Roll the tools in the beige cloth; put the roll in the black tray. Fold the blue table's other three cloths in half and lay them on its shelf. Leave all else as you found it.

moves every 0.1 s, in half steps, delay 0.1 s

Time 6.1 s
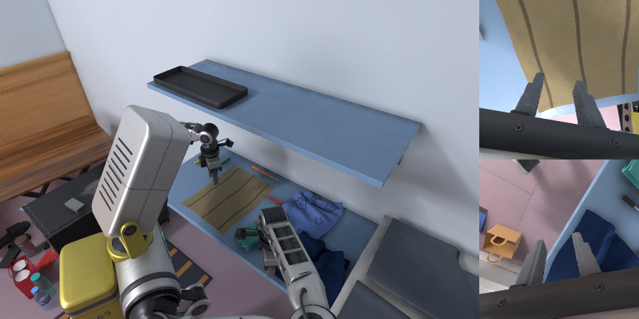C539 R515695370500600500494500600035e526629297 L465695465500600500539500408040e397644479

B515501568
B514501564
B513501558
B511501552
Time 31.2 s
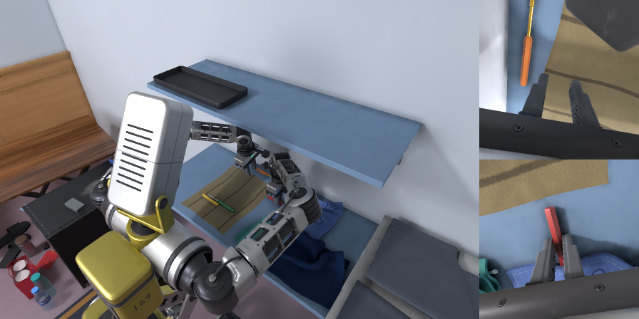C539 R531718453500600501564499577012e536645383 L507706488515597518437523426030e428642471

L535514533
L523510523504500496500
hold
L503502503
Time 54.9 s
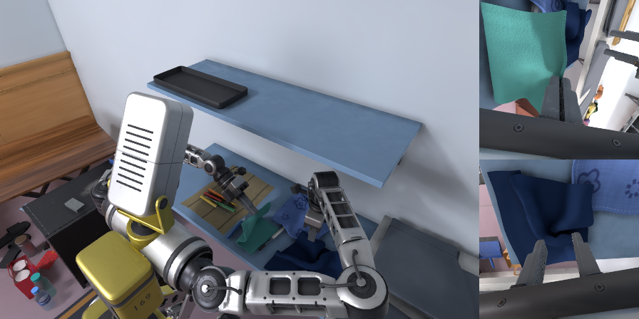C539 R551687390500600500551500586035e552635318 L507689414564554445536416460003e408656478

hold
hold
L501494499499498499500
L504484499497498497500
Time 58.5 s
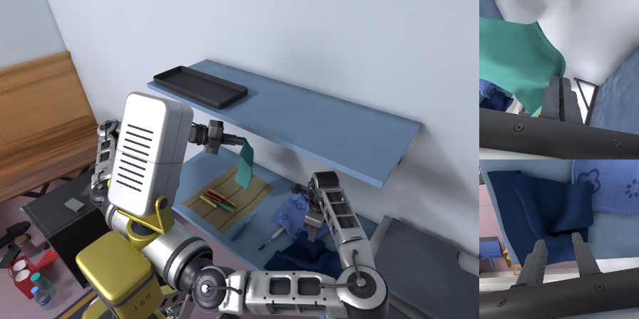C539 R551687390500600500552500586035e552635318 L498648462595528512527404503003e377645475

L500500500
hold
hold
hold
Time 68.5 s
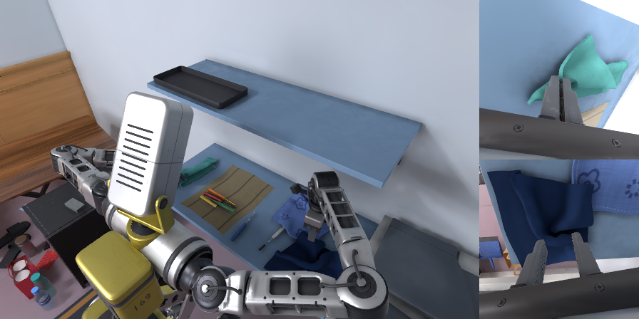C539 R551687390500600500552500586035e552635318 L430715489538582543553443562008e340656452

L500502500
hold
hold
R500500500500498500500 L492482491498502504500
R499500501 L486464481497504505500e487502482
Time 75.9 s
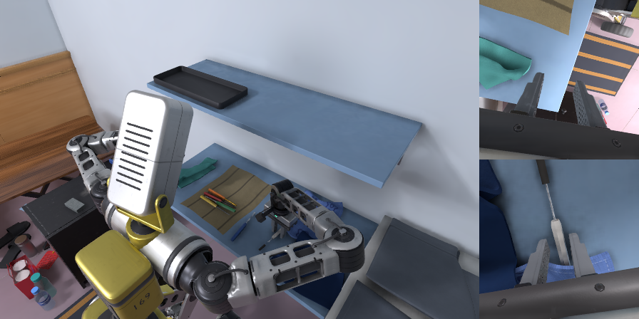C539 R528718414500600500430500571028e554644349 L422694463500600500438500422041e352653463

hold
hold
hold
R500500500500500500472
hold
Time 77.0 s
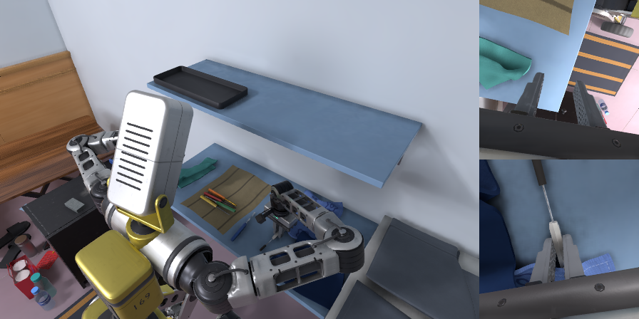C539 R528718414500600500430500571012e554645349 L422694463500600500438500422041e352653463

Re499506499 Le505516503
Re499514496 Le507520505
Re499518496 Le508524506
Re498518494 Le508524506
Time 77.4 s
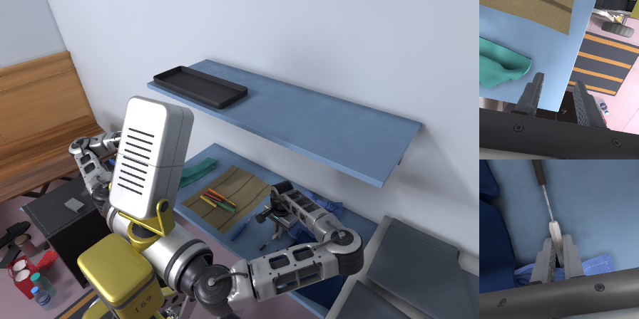C539 R528718414500600500430499571012e554646349 L422694463500600500438500422041e352656464

Re498518494 Le511526506
R500500500e499520496 Le511526506
Re497516497 Le510520505
R500502500 L500502500
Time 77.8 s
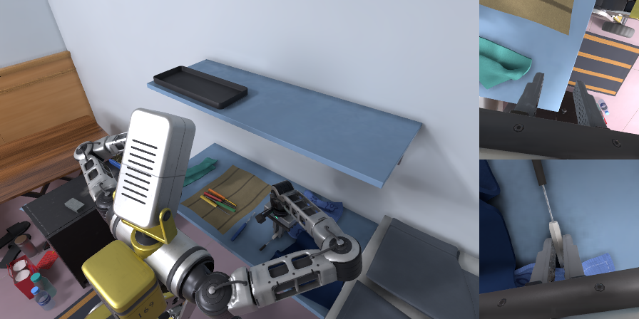C539 R528718414500600501430499571012e553650348 L422694463500600500438500422041e354662465

hold
hold
hold
hold
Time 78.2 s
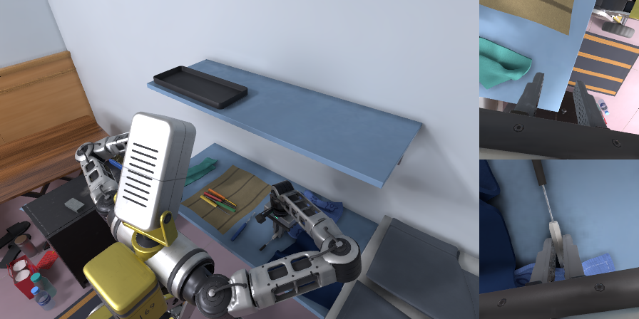C539 R528718414500600500430500571012e553651347 L422694463500600500438500422041e355663465

R499500499
R495500494
R491498490
R485498486
R481496482
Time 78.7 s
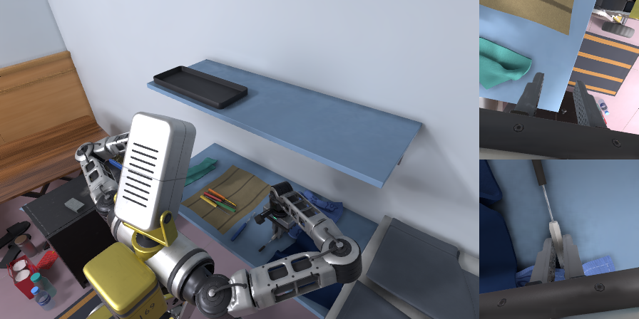C539 R527718413500600500430500571012e553651347 L422694463500600500438500422041e354663465

R479494479
R477490480
R475488484
R475486487
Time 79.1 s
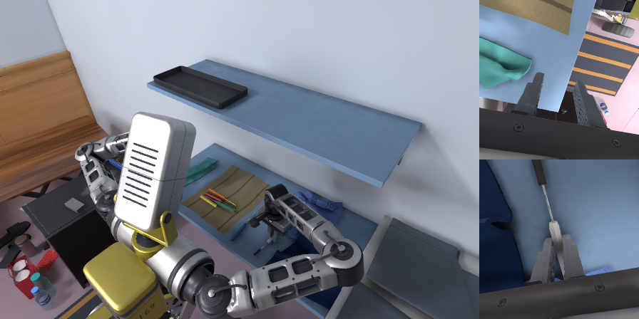C539 R522717409500600501430500571012e553650344 L422694463500600500438500422041e354663465

R479486497500504500500
R484486509500508500500
R482488519500514500500
R477486523500520500500
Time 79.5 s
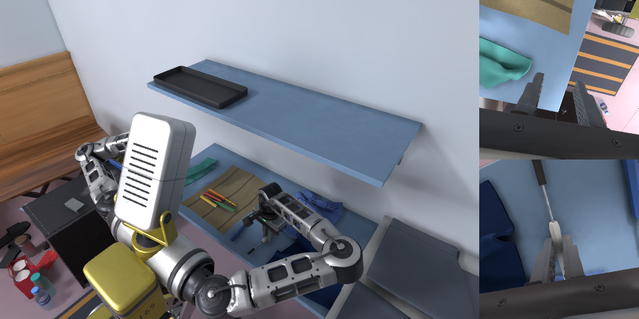C539 R517714408500600501432500573012e553649346 L422694463500600500438500422041e354663465

R473486529500526500500
R470486532500532500500
R468488533500534500500
R467490535500536500500
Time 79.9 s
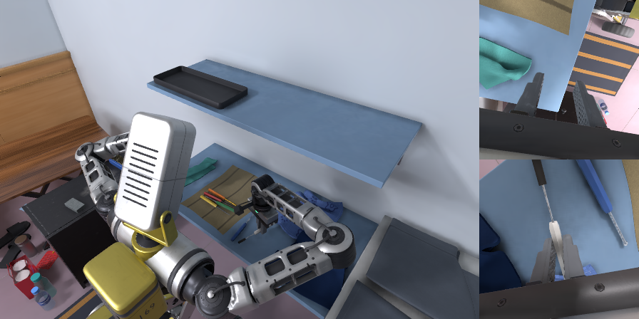C539 R512711414500600500448500585012e550646354 L422694463500600500438500422041e354663465

R466492538500538500500e475484544
R466492538500536500500e472480541
R468494533500534500500
R471498531501532501500
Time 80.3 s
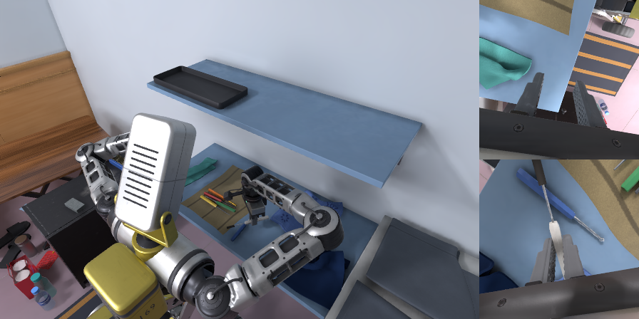C539 R504709422500600500474500596012e544642364 L422694463500600500438500422041e355664466

R472500532501532501500
R471500534500532500500
R468502536501534499500
R469502538501536499500
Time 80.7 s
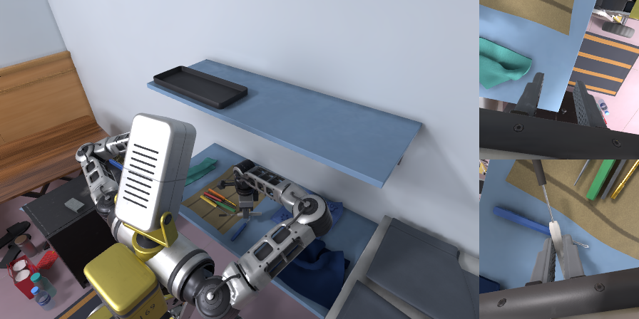C539 R498708429500600500499500600012e539641372 L422694463500600500438500422041e355664466

R469500538500538500500
R468500536501538501500
R468502536501536501500
R471502536500534500500
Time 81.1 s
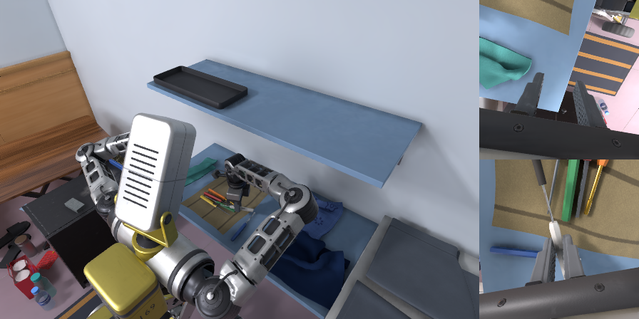C539 R490708438500600500528500596012e532640380 L422694463500600500438500422041e355664466

R472502535500532500500
R475500532501530499500
R478500530501526499500
R480502526501522501500
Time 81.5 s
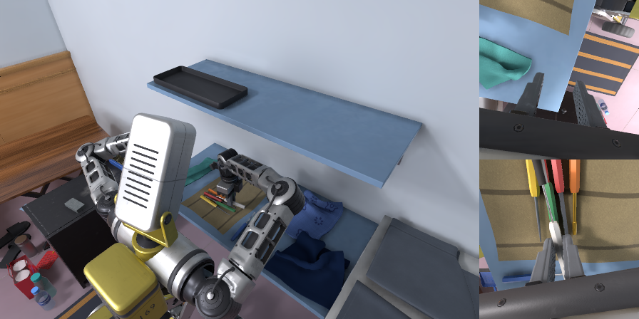C539 R484709446501600500551500586012e524641387 L422694463500600500438500422041e355664466

R483504520501516501500
R488504516500510500500
R491510514500506500500
R495518510
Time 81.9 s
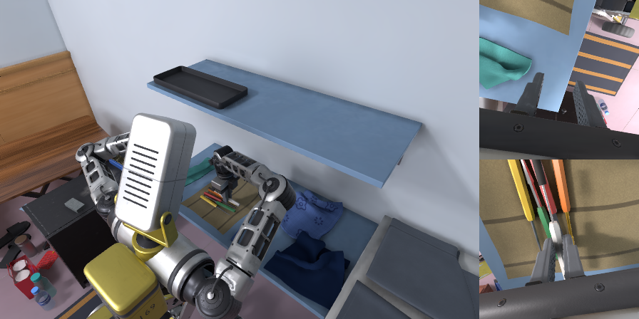C539 R480709450500600500562500579012e520642391 L422694463500600500438500422041e355664466

R497524505e493504507
R498524504e493504507
R500514503e498506504
hold
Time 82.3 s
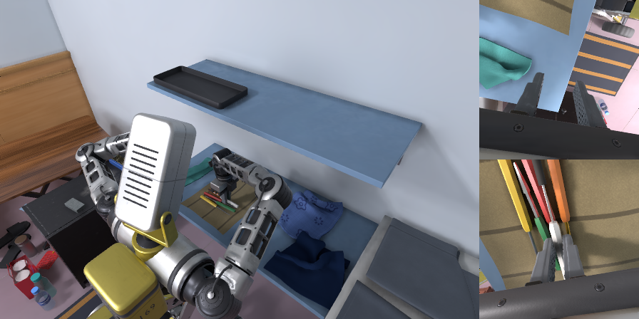C539 R479714452500600500563500578012e518643393 L422694463500600500438500422041e355664466

hold
hold
R500498500500500500510
R500498500500500500507
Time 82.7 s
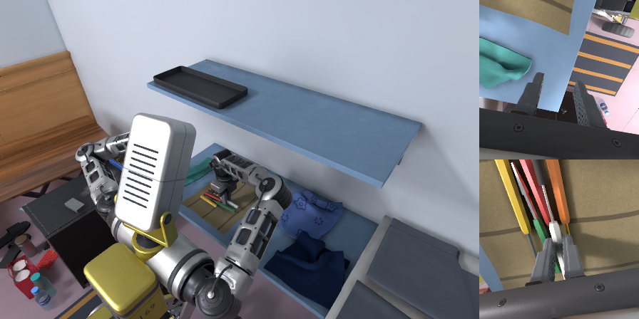C539 R480715452500600500563500578012e518644393 L422694463500600500438500422041e355664466

hold
hold
hold
hold
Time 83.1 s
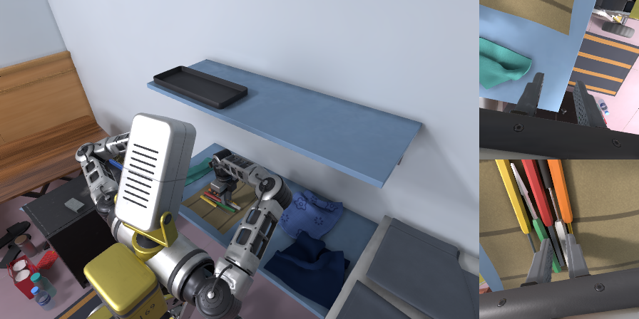C539 R480715452500600500563500578019e518644393 L422694463500600500438500422041e355664466

hold
R499480499500500500503
R500462497500500500504
R502470493500502500500
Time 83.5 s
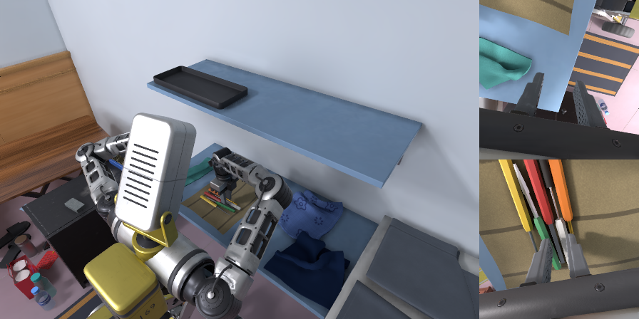C539 R479711452500600500563500578023e518643393 L422694463500600500438500422041e355664466

R502488490500506500500
R504496486500510500500
R507498481500516500500
R510500478500522500500
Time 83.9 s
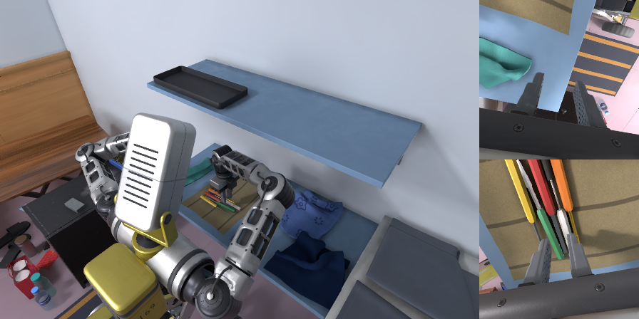C539 R480709449500600500567500574023e519640391 L422694463500600500438500422041e355664466

R510500475500526500504
R510498472500530500500
R513498470500534500500
R513500470500536500500
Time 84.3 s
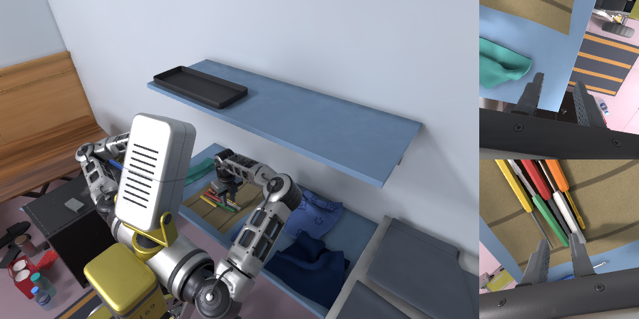C539 R483708443500600501581499558027e523637387 L422694463500600500438500422041e355664466

R513500470499536501500
R513500470499536501500
R512500471500536500503
R512500474499534499500
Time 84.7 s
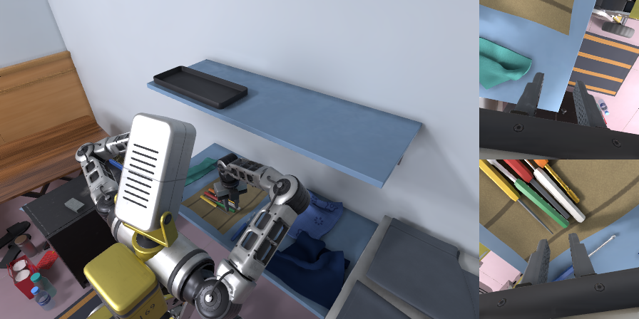C539 R486708437500600500594500533027e526634381 L422694463500600500438500422041e355664466

R513498475499534499500e504480480
R511500477500532500500e504482480
R510502478500530500500e504484480
R510504478500532500500
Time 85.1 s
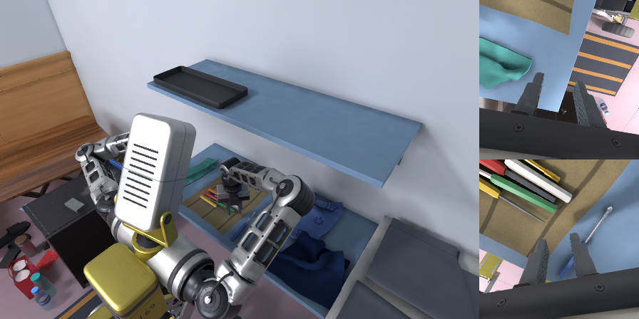C539 R488708431500600500600500508030e528630377 L422694463500600500438500422041e355664466

R510504478500536500500
R510506478500536500500
R510508478500536500500
R510510478500536500500
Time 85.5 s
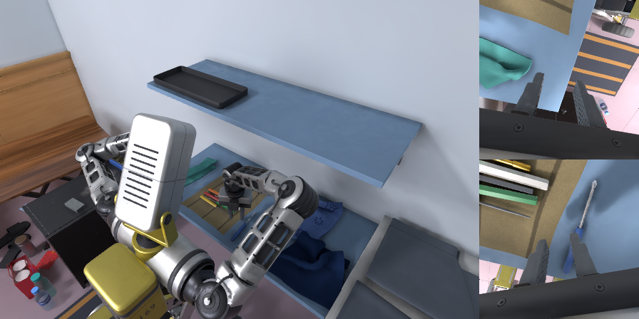C539 R490710426500600500598500481030e529627373 L422694463500600500438500422041e355664466

R510510478500536500500
R510510481500532500500
R508510482499530501500
R507508486500526500500
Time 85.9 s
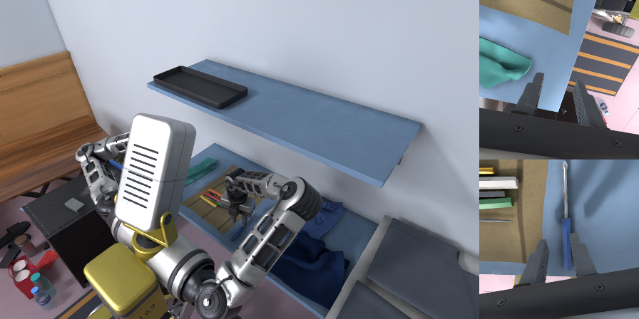C539 R492712422500600500590500456030e530625369 L422694463500600500438500422041e355664466

R505506488500520500503
R503504492500514500500
R503504495500510500500
hold
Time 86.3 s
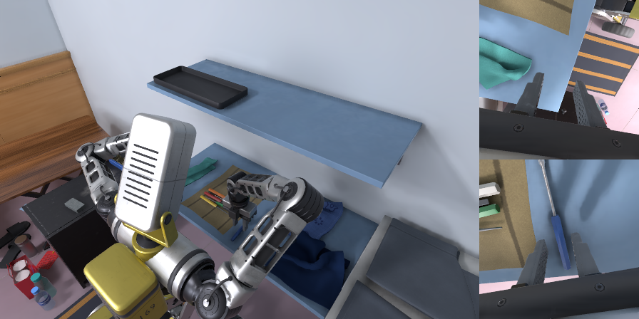C539 R493713419500600500582500443033e530623368 L422694463500600500438500422041e355664466

hold
hold
R500508500500500500496
R500518497500500500493
R500524497
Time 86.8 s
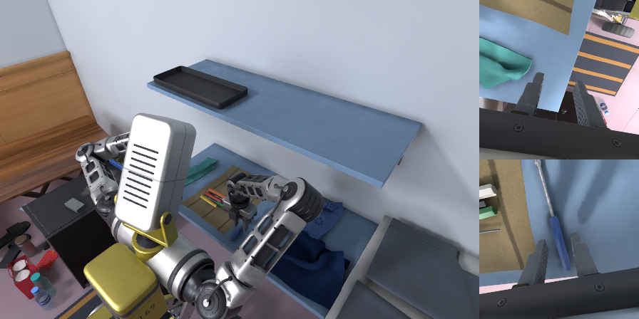C539 R494715419500600500582500442026e530624368 L422694463500600500438500422041e355664466

R499522499
R499512499
hold
hold
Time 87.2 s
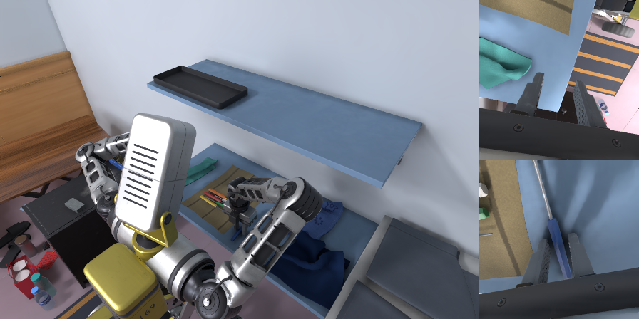C539 R493718419500600500582500442026e530625369 L422694463500600500438500422041e355664466

R500500500500500500474
hold
hold
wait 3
R501490501
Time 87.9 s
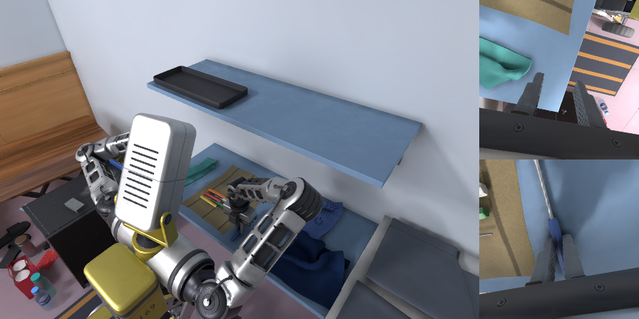C539 R493718419500600500582500442012e530625369 L422694463500600500438500422041e355664466

R501478504
R501472504
R501472504
R498478507500498500500
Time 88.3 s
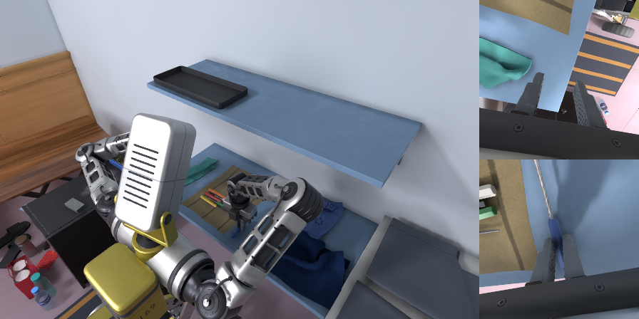C539 R494713419500600500582500442012e530624368 L422694463500600500438500422041e355664466

R497488508499494499500
R494494511500488500500
R492494512500484500500
R492494515500478500500
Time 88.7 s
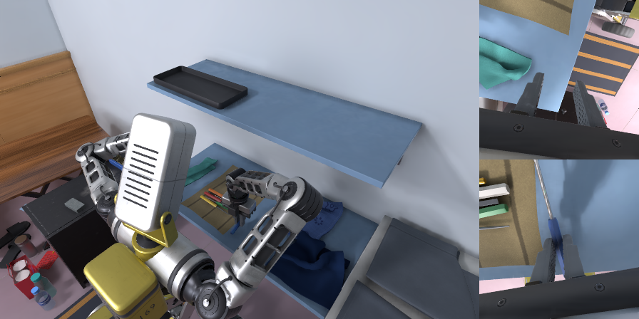C539 R493711422500600500585500448012e530624368 L422694463500600500438500422041e355664466

R489496518500472500500e493506517
R487496519500470500500e492506518
R485496519500468500500e495510518
R484496522500464500500e496514520
